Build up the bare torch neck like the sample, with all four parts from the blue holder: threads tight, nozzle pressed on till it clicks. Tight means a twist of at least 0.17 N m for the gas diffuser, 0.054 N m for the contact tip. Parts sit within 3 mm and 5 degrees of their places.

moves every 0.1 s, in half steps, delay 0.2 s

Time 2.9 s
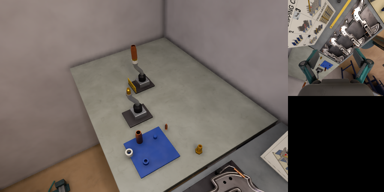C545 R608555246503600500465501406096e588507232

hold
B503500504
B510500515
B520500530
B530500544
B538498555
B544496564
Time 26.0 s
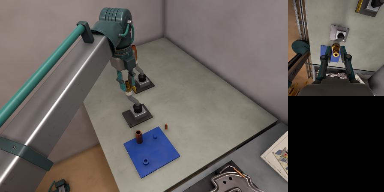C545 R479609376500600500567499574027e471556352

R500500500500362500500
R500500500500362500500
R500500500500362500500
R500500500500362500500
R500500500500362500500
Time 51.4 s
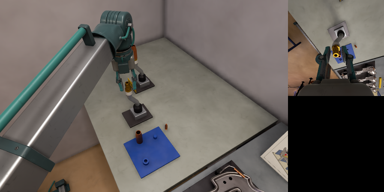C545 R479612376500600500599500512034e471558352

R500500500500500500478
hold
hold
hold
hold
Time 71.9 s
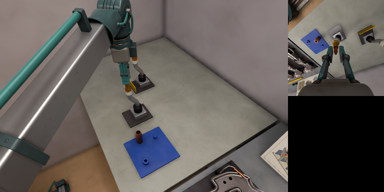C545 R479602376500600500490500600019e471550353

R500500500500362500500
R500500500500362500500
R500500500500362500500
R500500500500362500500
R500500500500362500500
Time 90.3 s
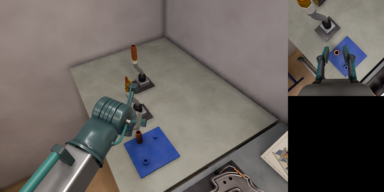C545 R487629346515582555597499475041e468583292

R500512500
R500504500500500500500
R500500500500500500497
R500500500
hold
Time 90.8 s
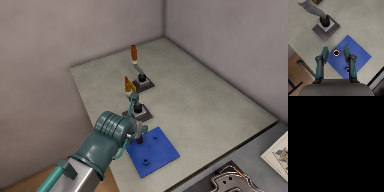C545 R487635346516580558597500474046e467589290

hold
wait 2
R500518500
R502536500
R502554500502502500500
R502560500
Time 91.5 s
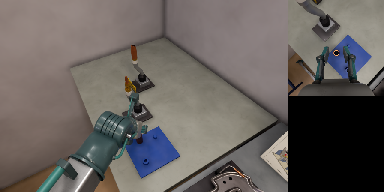C545 R487636346516580558597500474042e467590290

R500556498
R500548498
R500536500
R500526500
R500516500
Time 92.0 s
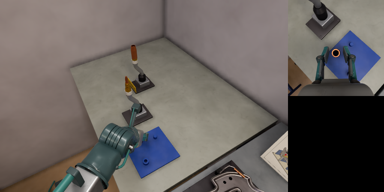C545 R487647345516580558596500473042e467600290

hold
hold
R500500500500500500471
hold
hold
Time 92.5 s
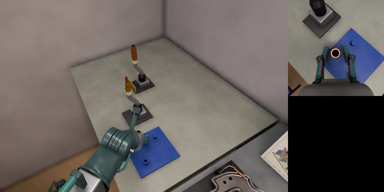C545 R487651346516580558596500473042e467603290

hold
hold
hold
hold
hold
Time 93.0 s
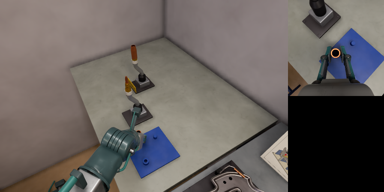C545 R487651345516580558596500473024e467603290

R500474500
R500444502500498500500
R498408504500496500500
R497388508500494500500
R496374517500492500500
R493370525500492500500
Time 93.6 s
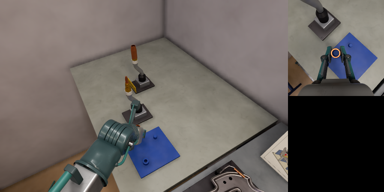C545 R487641346516580558597500474024e467596290

R490370537500490500500
R487374546500490500500
R485380558500488500500
R482386567500488500500
R481396577500488500500
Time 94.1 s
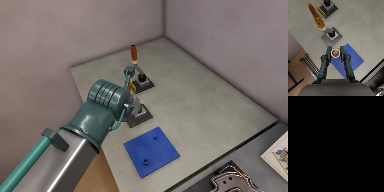C545 R485613353512580559598500481024e468572296

R480410583500488500500
R480432583502488500500
R481454575502490502500
R486482554
R492502533
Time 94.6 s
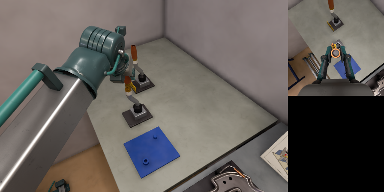C545 R481593370506580560599500490024e468553312

R496510515500498500500
R497508506
hold
R500502500
hold
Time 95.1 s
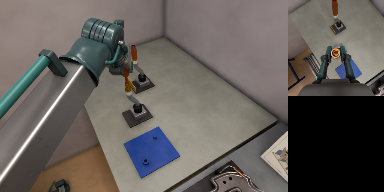C545 R479593376504580560600500492024e468552319

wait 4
R500514500
R498530500
R498544502
R498548502
R500548500
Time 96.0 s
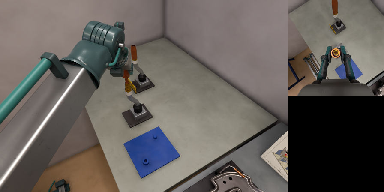C545 R479595376504580560600500492024e468554319

R500548498
R500540498
R500532500
R500526500
R500528500
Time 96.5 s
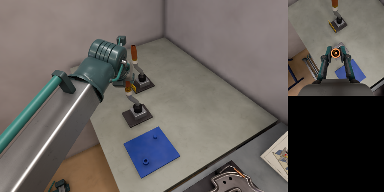C545 R479605376504580560600500492024e467563319

R500526500
R500528500
R500526500
R500518500
R500502500
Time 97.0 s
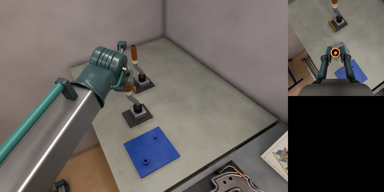C545 R479609376505579561600500492024e467567319

R500490500
R500488500
hold
hold
R500494500
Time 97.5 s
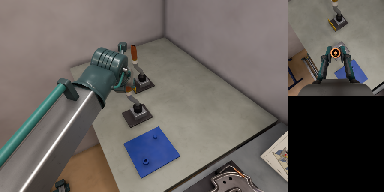C545 R479610376504580560600500492024e467567319

R500500500502500500517
hold
hold
hold
R500500498
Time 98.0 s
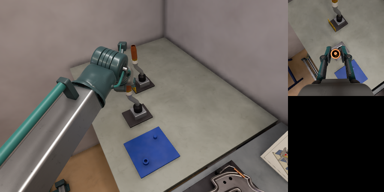C545 R479609376504580560600500492032e467567319

R499484490
R500462480
R498434466
R497412456
R496404450
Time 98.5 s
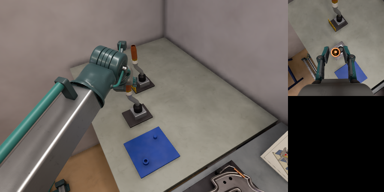C545 R479607375504580560600500492041e467565317

R496408454
R497426462
R499448474
R498470486
R499486494
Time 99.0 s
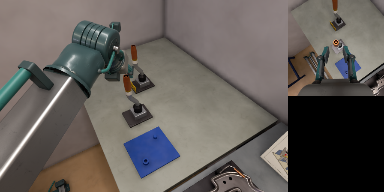C545 R478588365504580560600500492041e466548308

hold
hold
hold
hold
hold
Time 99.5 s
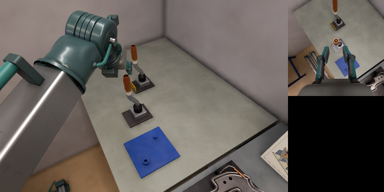C545 R478584363504580560600500492041e466545307

hold
hold
hold
hold
hold
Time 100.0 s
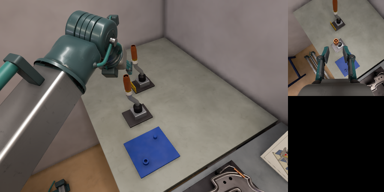C545 R478584363504580560600500492041e466545307

done
